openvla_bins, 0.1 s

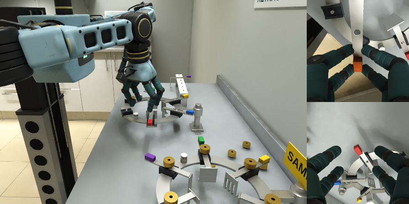R -28 1 652, 9 86 50, -84 -21 50, 49, tips 19 -32 131, 19 33 131, -19 32 131, -19 -32 131. L -86 -74 815, -14 97 22, 78 25 -58, 7, tips 19 11 129, 19 -12 130, -19 -11 131, -19 12 130. Base. Camera 452, 0 -92 -39

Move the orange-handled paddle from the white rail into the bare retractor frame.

128 128 128 128 128 128 112 128 128 128 128 128 128 128 128 128 128 128 128 119 144 122 128 144 134 0 128 128 128 128 128 128 128 128 128 128 128 128 128 128 128
